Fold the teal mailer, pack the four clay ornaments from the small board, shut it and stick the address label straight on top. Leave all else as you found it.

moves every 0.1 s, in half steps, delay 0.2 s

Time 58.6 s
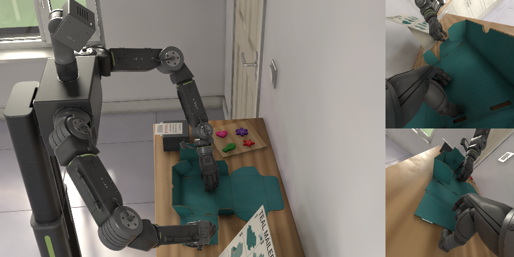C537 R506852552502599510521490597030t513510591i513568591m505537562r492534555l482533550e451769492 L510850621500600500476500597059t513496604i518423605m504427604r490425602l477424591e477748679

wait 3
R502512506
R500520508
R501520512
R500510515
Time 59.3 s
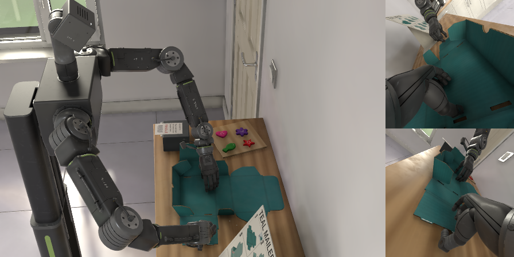C537 R506853552502599510521490597030t513510591i513568591m505537562r492534555l482533550e452770492 L510850621500600500476500597059t513496604i518423605m504427604r490425602l477424591e477748679

R501506516
R499504519502500499500
R499498513514500498500
R500490506527500494500
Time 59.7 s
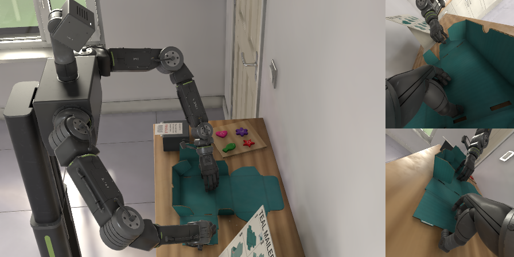C537 R506854554502599510521490597030t512510591i513568591m505537562r492534555l482533550e452771493 L510850621500600500476500597059t513496604i518423605m504427604r490425602l477424591e477748678

R499482502538500493500t501501500e467524493
R501474502541500490500
R501466504539500491500
R500462506533500493500t502502499
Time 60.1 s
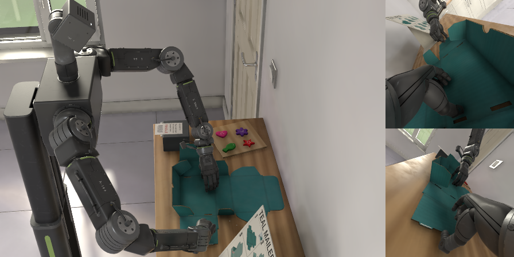C537 R506851554506596528520471594031t512508591i513568591m505537562r492534555l482533550e448774492 L510850621500600500476500597059t513497604i518423605m504427604r490425602l477424591e477748679

R500462515522500496500t502503499e476512496
R500464523
R499468534502500499500t501504499
R499472540498500501500
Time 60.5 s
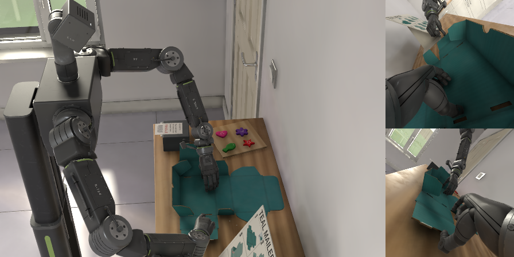C537 R506844555509590542519457589031t513509591i513568591m505537562r492534555l482533550e443776491 L510850621500600500476500597059t513497604i518423605m504427604r490425602l477424591e477749679

R499478546494500502500t501504499
R500486544492500502500
R501502516497500503500
R503516480502500501500
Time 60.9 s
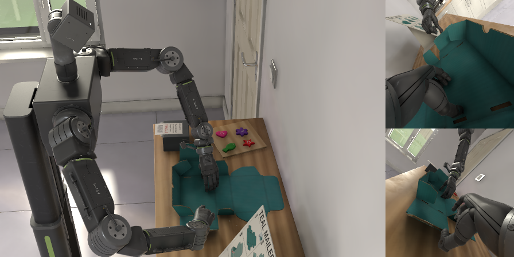C537 R505839560509592538519461590028t513512590i513568591m505537562r492534555l482533550e445773490 L509850621500600500476500597059t513497604i518423605m504427604r490425602l477424591e477749679

R502530456t501499500
R503538451
R502542470502500499500t500498500
R501540496t499498500
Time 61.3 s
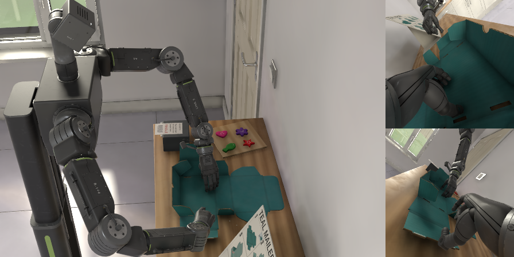C537 R506842556508592539519460590027t514513590i513568591m505537562r492534555l482533550e444774490 L510850621500600500476500597059t513496604i518423605m504427604r490425602l477424591e477748679

R501526527
R500508550t499499500e514506513
R499488561
R498474559t500499500
